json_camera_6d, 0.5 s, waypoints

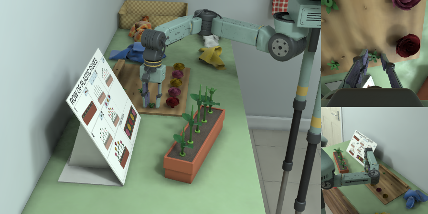R -32 -19 1774, -3 90 44, 94 17 -28, 33. Base. Camera 806, 3 -90 -44
{"arm": {"position": [-0.032, -0.019, 1.774], "rotation": [0.328, -0.410, 0.851, 0.944, 0.169, -0.283], "gripper": 0.033}, "base": [0.000, 0.000, 0.000]}

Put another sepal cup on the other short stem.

{"arm": {"position": [-0.021, -0.041, 1.692], "rotation": [0.290, -0.421, 0.859, 0.957, 0.153, -0.248], "gripper": 0.000}, "base": [0.000, 0.000, 0.000]}
